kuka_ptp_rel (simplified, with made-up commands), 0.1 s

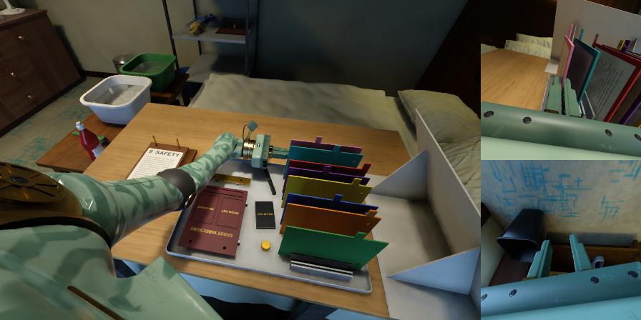R joints -21 19 -15 47 129 28 -72, 23 -443 456, 10 -41 -91, 79 59 -18, 30. L joints 43 18 2 37 135 -93 101, 620 236 873, 48 -88 0, -88 -48 -1, 2. Torso joints 323. Base. Head 39 46. Camera 134 51 1360, 54 44 -72, 63 -78 0

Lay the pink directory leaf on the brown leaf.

R: PTP_REL {A1 -0.04, A2 -0.01, A3 0.02, A4 0.03, A5 -0.07, A6 0.01, A7 0.05}
L: PTP_REL {A1 -1.22, A2 0.62, A3 -0.13, A4 3.74, A5 -0.07, A6 0.80, A7 2.25}
L: GRIP(0.1)
